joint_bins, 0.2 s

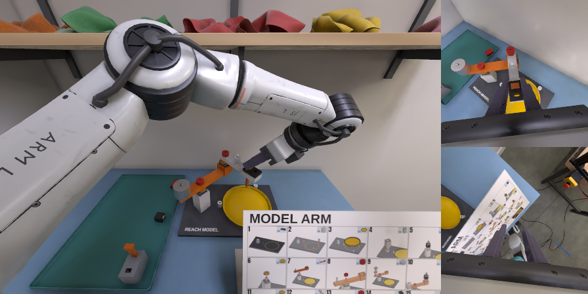R joints 142 64 -108 115 -57 108 -87, 335 -299 323, 0 0 -100, -65 -76 1, 40. L joints 120 -12 -121 66 -77 96 -54, 541 54 233, 30 55 -78, 88 -48 0, 30. Torso joints 340. Base. Camera 155 29 530, 80 27 -54, 32 -95 0

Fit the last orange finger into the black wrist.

128 128 128 128 128 128 128 80 132 130 130 127 134 138 134 60 128 128 128 128
